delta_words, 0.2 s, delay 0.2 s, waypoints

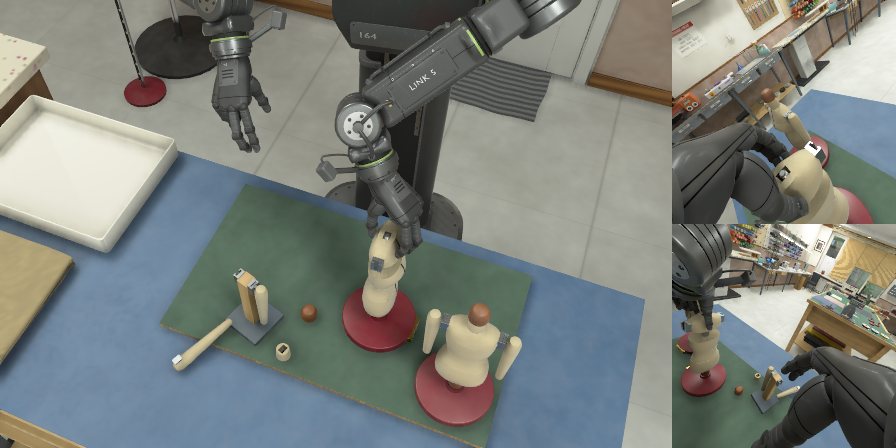R -126 804 773, 30 95 -7, -21 0 -98, 77, tips 13 -5 105, 20 84 106, 6 84 105, -8 33 55, -18 33 50. L 79 877 598, -11 98 -14, -78 0 62, 40, tips 12 -10 105, 19 -64 105, 5 -62 106, -8 -35 47, -18 -35 42. Base. Camera 1149, 0 81 58, 100 0 0

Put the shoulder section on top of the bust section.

R right 0 close 1t500500500i500500500m500500500r500500500l500500499 L down 32 cw 1 close 14t502481497i500508499m499511497r500500500l500500500 B500500500
